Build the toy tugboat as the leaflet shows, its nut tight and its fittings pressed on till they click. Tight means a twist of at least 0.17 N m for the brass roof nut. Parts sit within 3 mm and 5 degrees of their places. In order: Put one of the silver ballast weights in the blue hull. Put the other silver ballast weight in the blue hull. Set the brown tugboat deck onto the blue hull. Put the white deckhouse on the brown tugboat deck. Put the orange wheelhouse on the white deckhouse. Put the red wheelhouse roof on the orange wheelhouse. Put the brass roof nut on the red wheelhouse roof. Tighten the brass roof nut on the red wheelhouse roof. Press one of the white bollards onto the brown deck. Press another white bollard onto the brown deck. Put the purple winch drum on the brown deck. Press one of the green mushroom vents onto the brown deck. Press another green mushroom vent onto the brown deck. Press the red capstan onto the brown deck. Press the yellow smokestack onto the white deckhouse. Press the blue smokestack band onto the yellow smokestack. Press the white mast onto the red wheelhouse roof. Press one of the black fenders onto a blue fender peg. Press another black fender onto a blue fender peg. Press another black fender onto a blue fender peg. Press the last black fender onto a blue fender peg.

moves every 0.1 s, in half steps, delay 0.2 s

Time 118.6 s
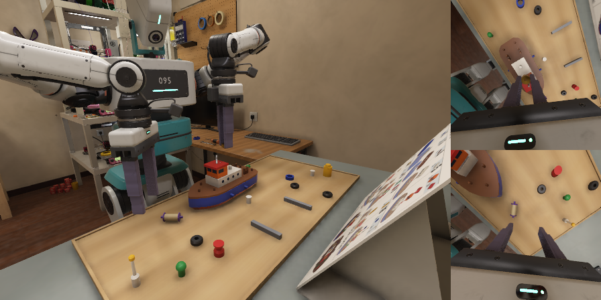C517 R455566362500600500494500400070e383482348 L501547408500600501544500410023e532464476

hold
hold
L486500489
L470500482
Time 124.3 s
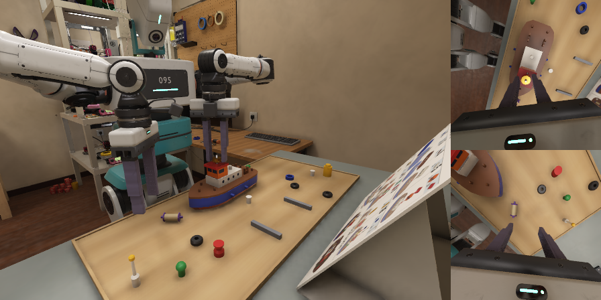C517 R455565363500600500494500400070e383482348 L494556404500600500596500472034e536492466

L499502498500446500500
L499502498500416500500
L500500500500396500500
L500500500500386500500
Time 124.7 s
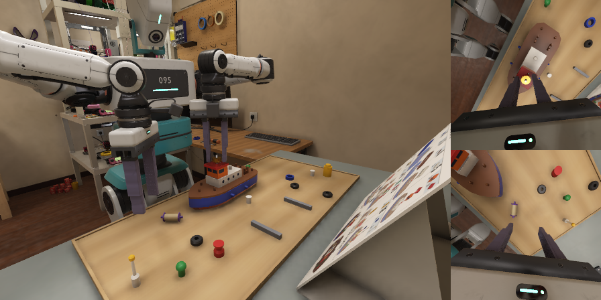C517 R455565363500600500494500400070e383482348 L494556404500600500600500501034e536492466

L500500500500384500500
L500500500500384500500
L502500499500384500500e499484503
L502500499500384500500
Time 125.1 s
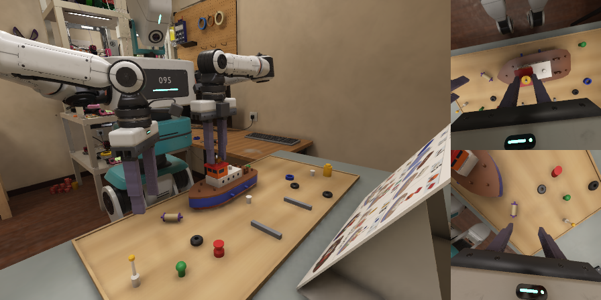C517 R455565363500600500494500400070e383482348 L494556404500600500564500577034e536491466

L500500500500382500500
L501500502498382501500
L501500502498384501500
L501500502500384500500
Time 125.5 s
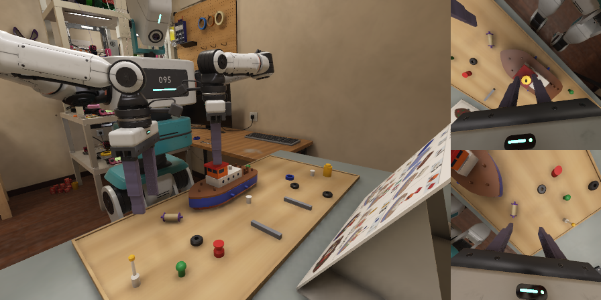C517 R455565363500600500494500400070e383481348 L494556404500600500491500600034e536488466

L500500500500384500500e496482502
L500500500500384500500
L498500501500384500500
L498500501500384500500
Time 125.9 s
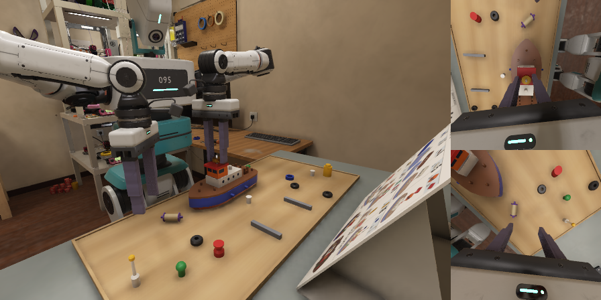C517 R455566363500600500494500400070e383482348 L494556404500600500411500545034e535485467

L500500500500384500500
L500500500500384500500e492474502
L498498501500384500500
L498500501500384500500
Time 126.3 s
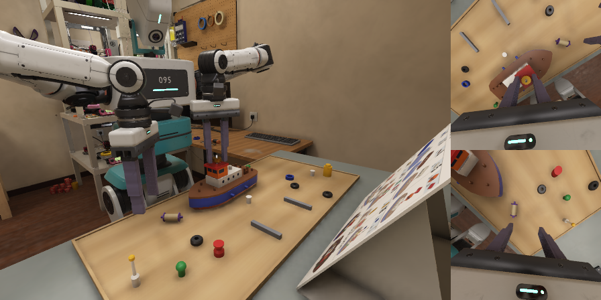C517 R455565363500600500494500400070e383481348 L494556404500600500405500469034e534481467

L500500500500384500500
L500500500500400500500
L500500500500420500500
L498500501500452500500
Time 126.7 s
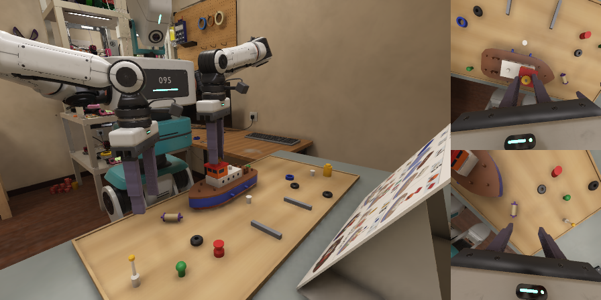C517 R455565363500600500494500400070e383482348 L494556404500600500474500404034e533476467

L500500500500482500500
hold
hold
L500500500500502500466
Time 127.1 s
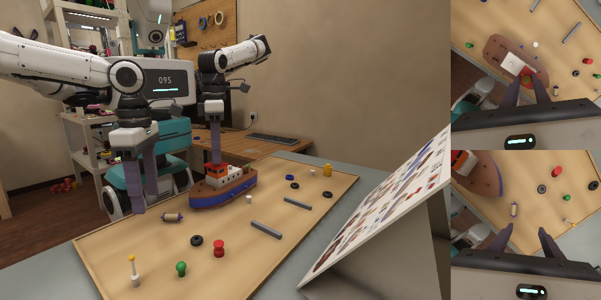C517 R455565363500600500494500400070e383482348 L494556404500600500504500400034e532474467

hold
hold
hold
hold
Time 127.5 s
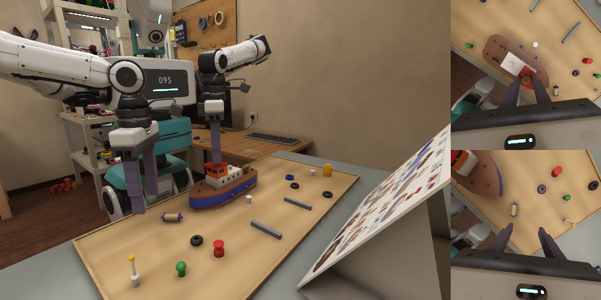C517 R455565363500600500494500400070e383482348 L494556404500600500503500400028e532474467

hold
L501500502502502499500
L501500502502524499500
L501500502500554500500
L501500502500584500500
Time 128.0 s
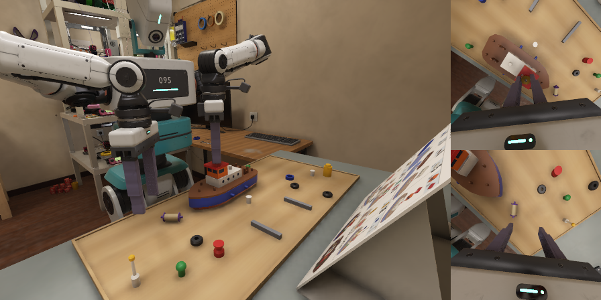C517 R455565363500600500494500400070e383482348 L494556404500600500500500400024e532474467

L501500502500604500500
L503500501500614500500
L503500501500616500500
L502500499500616500500
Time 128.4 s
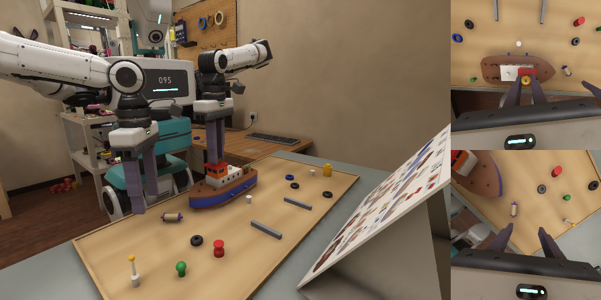C517 R455565363500600500494500400070e383482348 L494556404500600500437500423024e533478467

L502500499500616500500e504514498
L502500499500616500500
L502500499500616500500
L502500499500616500500
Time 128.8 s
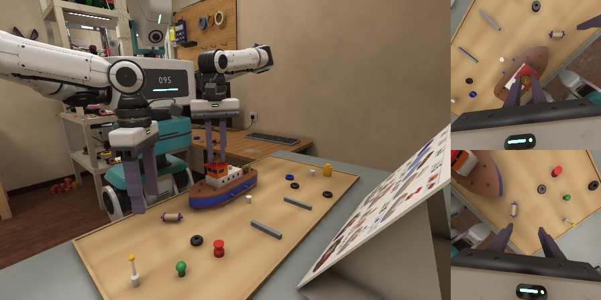C517 R455565363500600500494500400070e383482348 L494556404500600500400500501024e535482467

L501500497500616500500
L501500497500616500500
L501500497500616500500e503510501
L499500498500616500500
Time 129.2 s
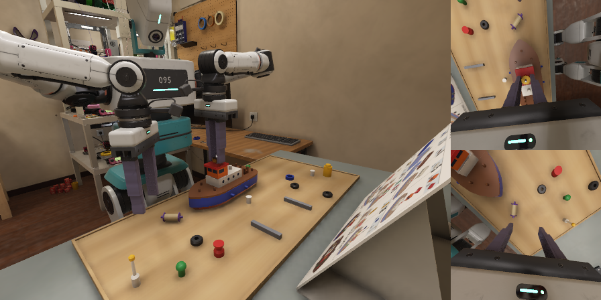C517 R455565363500600500494500400070e383482348 L494556404500600500438500579024e536486467

L499500498500616500500
L499500498500618500500
L499500498500618500500
L497500499500616500500
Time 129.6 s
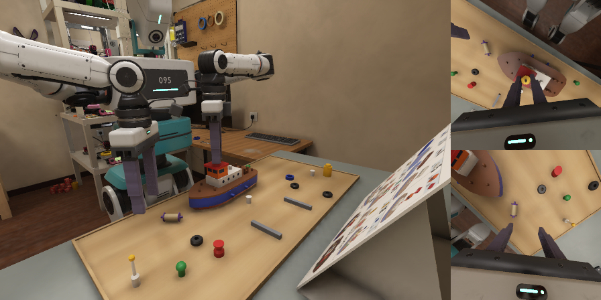C517 R455565363500600500494500400070e383482348 L494556404500600500522500597024e536489466

L497500499500616500500e499502498
L497500499501616502500
L497500499500616500500
L498500501500602500500
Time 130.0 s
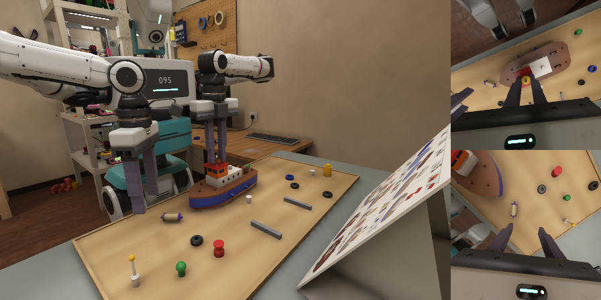C517 R455565363500600500494500400070e383482348 L494556404500600500590500543024e536491466

L498500501500580500500
L498500501500548500500
L498500501500518500500
hold
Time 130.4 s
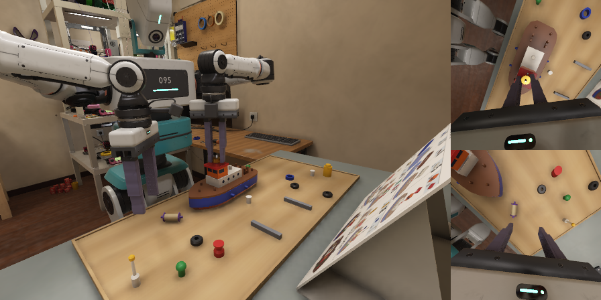C517 R455565363500600500494500400070e383482348 L494557404500600500597500476024e536493466

hold
L498500501500500500510
hold
hold
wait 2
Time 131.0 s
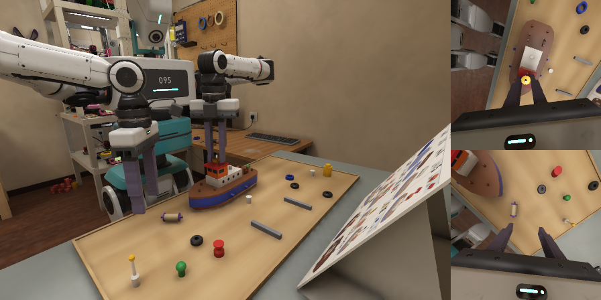C517 R455565363500600500494500400070e383482348 L494557404500600500596500472030e536493466

hold
L500500500500488500500
L500500500500460500500
L502500499500432500500
L502500499500406500500
